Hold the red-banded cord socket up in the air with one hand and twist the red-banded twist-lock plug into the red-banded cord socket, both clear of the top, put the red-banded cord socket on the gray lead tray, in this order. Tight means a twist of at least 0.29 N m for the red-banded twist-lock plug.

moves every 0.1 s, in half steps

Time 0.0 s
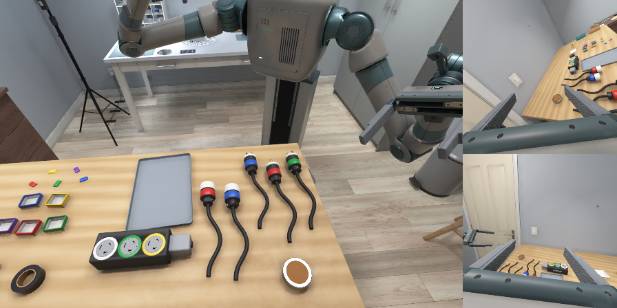C545 R454534414524516404403511478128e394587512 L577580333426525437451543575128e650641398

R502498502 L500498502
R504506498502500500500 L498502500502498500500
R506518490506500502500 L494506494506494500500
R512538476512500504500 L484516486512486500500
R517560460520502506500 L474526476520476500500
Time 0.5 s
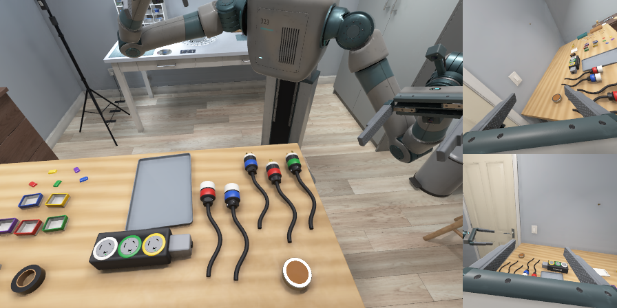C545 R455536412524518405403511478128e394587510 L576581332428527436449541575128e650641397

R523580446526502506500 L464534473528470500500
R525592438530502508500 L456538471532466500500
R527598434532502508500 L446542477532464498500
R527600436532502510492 L436542483534462498491
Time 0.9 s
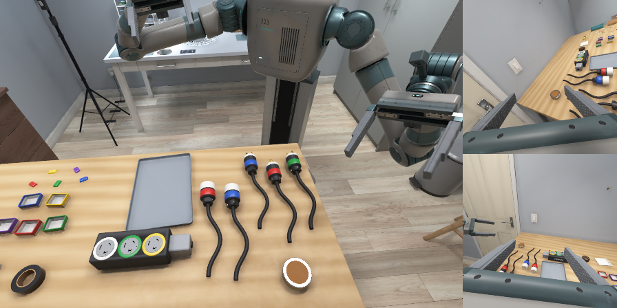C545 R459550403522533408403510480128e396587500 L570587327440538430436530571128e644638390

R527600436532502510500 L428540495534462498500e439454421
R529600436532502510490 L422540507534462500488e447438419
R529600436532502508500 L420542523534464500500e447430419
R529598438532504508489 L421544539534464500489e429432421
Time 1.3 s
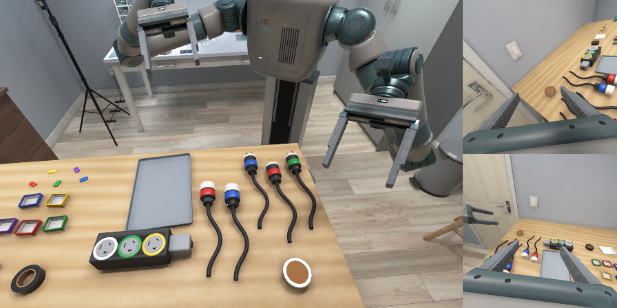C545 R463566392519550415402509483109e399588487 L558594327455552427423518561108e635629377

R527592442532504508500 L427542551532466500500e433424425
R523584446528502508500 L435538557528468498500e461396423
R521578452526502508490 L445534559526472498489e489364422
R521572454524502508500 L457536563526474498500e501342426
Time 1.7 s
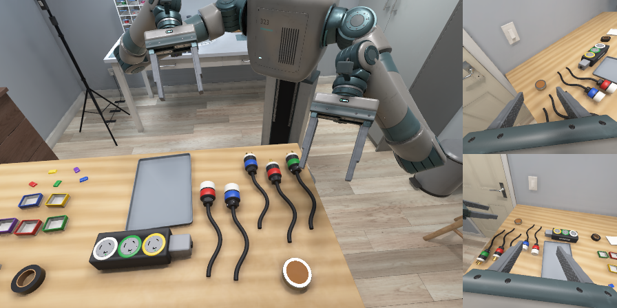C545 R467580382516563424401508486088e404589475 L546601335468563429413510548086e627615365

R521572456524502508500 L465538569526474500500e495336434
R521572454524502506489 L471542574528472500489e477340442
R521580450526502506500 L473548584532470500500e457348451
R523588446530502508489 L477552592534468500489e437366461
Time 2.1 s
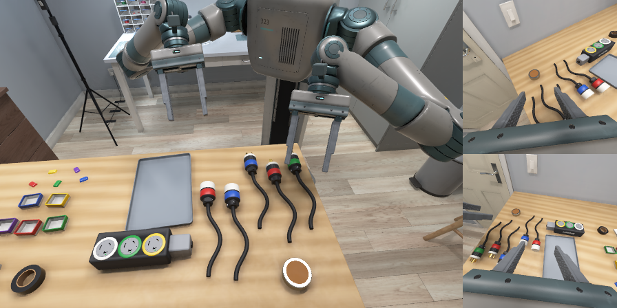C545 R470592375513574434401506487077e410590466 L540607345479572434406504535075e624590355

R525594442532502510500 L481554600536466497500e428390467
R527596440532502510493 L485554602538464497492e418416477
R527596440532502510500 L481554596538462497500e416436483
R527594440530502508500 L473552586538462497500e418448489
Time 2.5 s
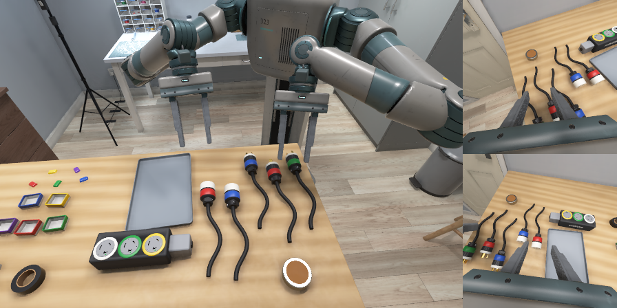C545 R474607365509585448401503489059e418591455 L537616360491583445401500516056e612575350

R525592440530502508500 L463548575536464497500e422458493
R523586446528502508500 L459542561534466498500e430470497
R519570456524502508500 L463534547528472500500e450478499
R516550468516502506500 L470524532522478500500e464484501
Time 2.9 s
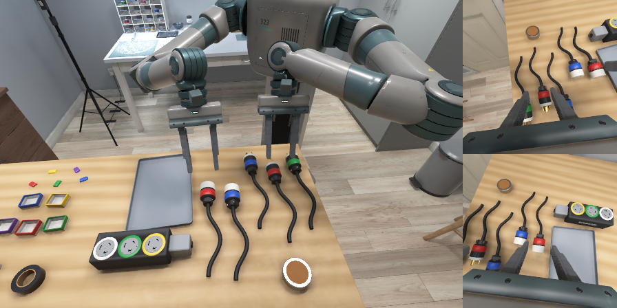C545 R478621356505592462400501490059e428592444 L531623370501592460400500497056e600569350

R510528482 L482512520
R504514494504502502500
L496500508
hold
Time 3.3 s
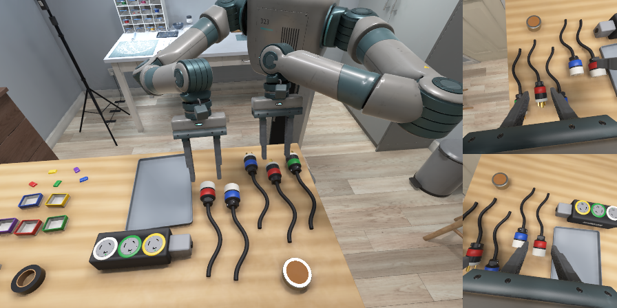C545 R479625353503594466400500491059e431592441 L529625372503594466400500492056e597568350

R500498502
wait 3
R500496504 L500496504
hold
R500496504
hold
hold
R500506502 L502506502e504496500
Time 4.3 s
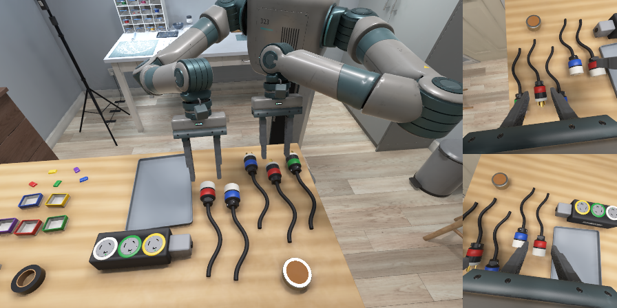C545 R479625353503594466400500491059e431591441 L529625372503594466400500492056e597568350

R500516500 L502516500e504492500
R498532496 L504532496e510490498
R498548494 L504548494e514490498
R498560490 L504560492e512494498
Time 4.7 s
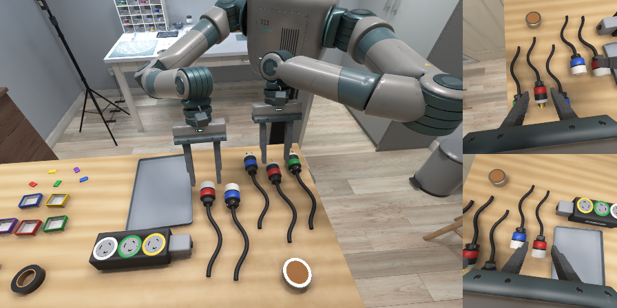C545 R479630352503594466400500491059e432594441 L530630371503594466400500492056e598566349

R500568490498500500500e506524504 L506568490e512510500
R500568490e508536508 L504568490
R500562492e510538508 L502564492
R500548494e510534506 L500548494
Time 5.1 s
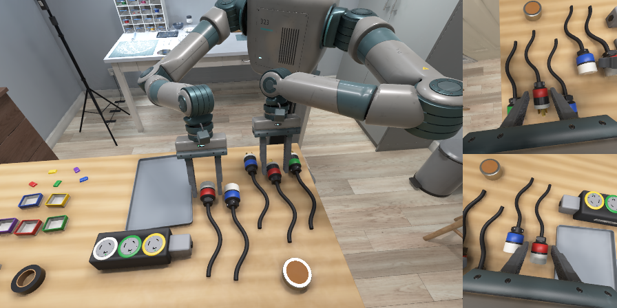C545 R479641351503594466400500491059e433599443 L530641369503594466400500492056e600568349

R500532498 L500532498
R500516500 L500516500
hold
R500502502 L500502502
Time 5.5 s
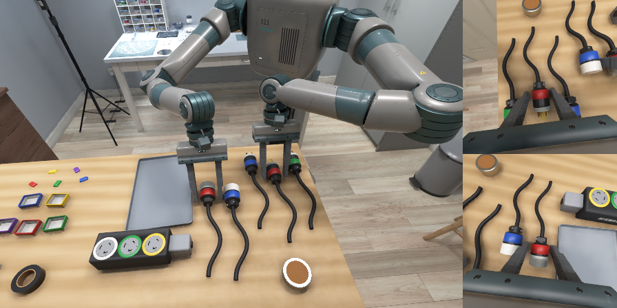C545 R479644350503594466400500491059e433602443 L530644369503594466400500492056e600571350

hold
R500500502500500500460 L500500502500500500460
R500498502500500500460 L500498502500500500460
R500498502500500500460 L500498502500500500460
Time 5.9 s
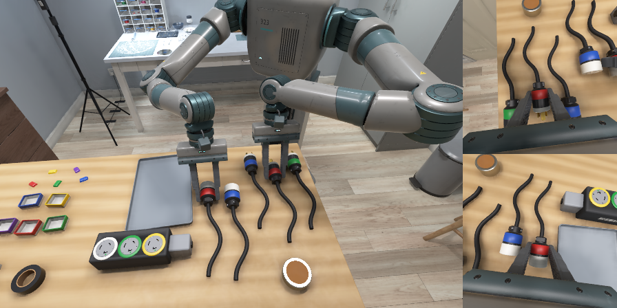C545 R479644350503594466400500492044e433602443 L530644369503594466400500492041e600571350

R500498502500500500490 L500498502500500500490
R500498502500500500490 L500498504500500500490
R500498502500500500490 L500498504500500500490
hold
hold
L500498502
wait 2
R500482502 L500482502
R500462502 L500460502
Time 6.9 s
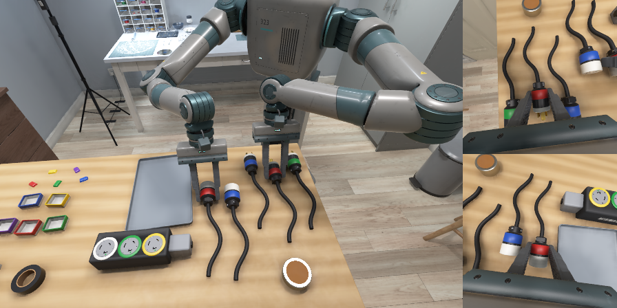C545 R478643350503594466400500492044e433602443 L530643369503594466400500492041e600571350

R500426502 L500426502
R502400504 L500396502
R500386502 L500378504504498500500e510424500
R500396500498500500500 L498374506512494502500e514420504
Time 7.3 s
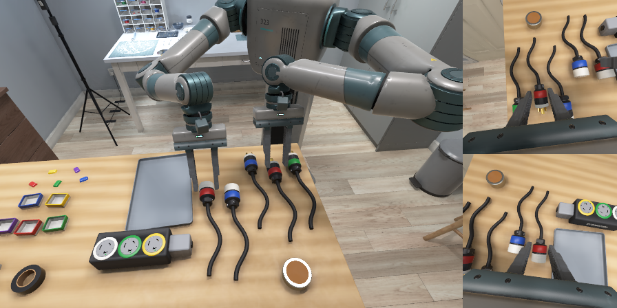C545 R479629350503594466400500492045e433594441 L530628369503594467400500491034e601563349

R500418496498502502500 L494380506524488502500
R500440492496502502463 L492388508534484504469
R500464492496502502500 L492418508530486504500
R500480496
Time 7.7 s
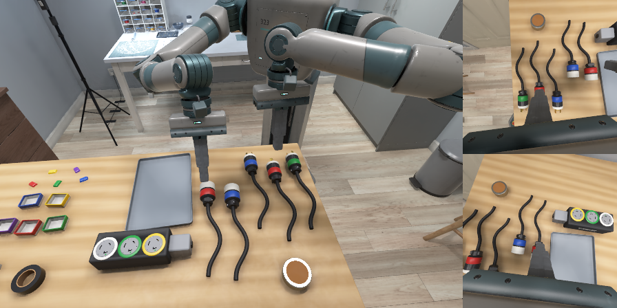C545 R479620348501593464400499493000e433588438 L529612370503598482401500484000e605553350

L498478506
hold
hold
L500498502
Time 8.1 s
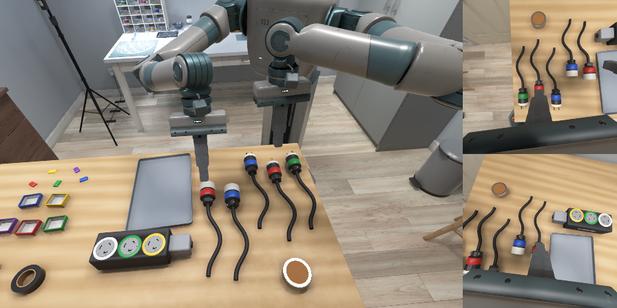C545 R478619348501593464400498493000e433588438 L529611370502599484401500483000e605552350

R500498504500500500540 L500500504500500500540
R500502508498500500540 L500508504500502500540
R500506512496498498540 L502522506500504500540
R500516518494498498519 L504542508498508500516
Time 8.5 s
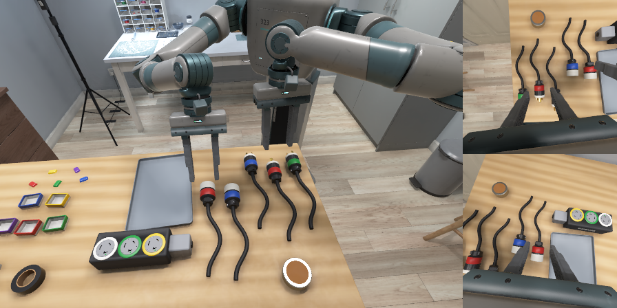C545 R479620349502593462400499492059e433588439 L529613370502599484401500484056e606553350

R500524522492498498500 L504562510498512500500
R498534522492498498500 L504574510498514500500
R498536520494498498500 L504578510498512500500
R500534516496498498500 L504568508498510500500
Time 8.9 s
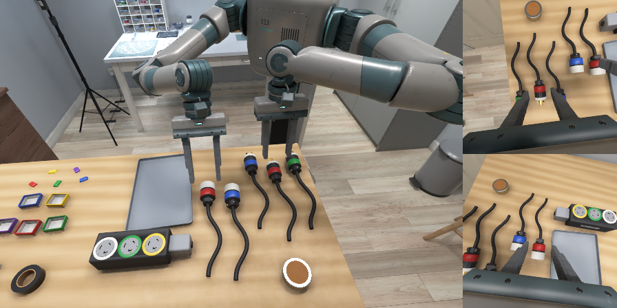C545 R478625352503591459400499491059e430593443 L530624371501599483400500491056e606560350

R500526514496498498500 L502552508
L502530506
hold
hold
